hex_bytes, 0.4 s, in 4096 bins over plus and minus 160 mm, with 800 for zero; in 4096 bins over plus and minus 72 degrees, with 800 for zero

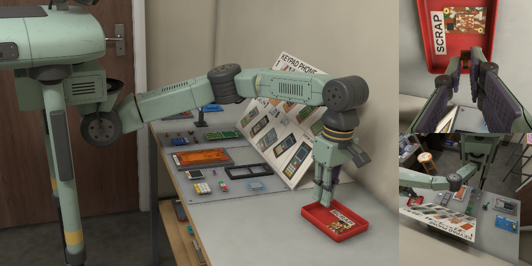R 306 506 773, 0 100 -1, -86 0 -50, 11. Base. Camera 1420, 1 42 91, 100 -3 0

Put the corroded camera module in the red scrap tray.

7FA7FE97F8077F7800ED0800800800
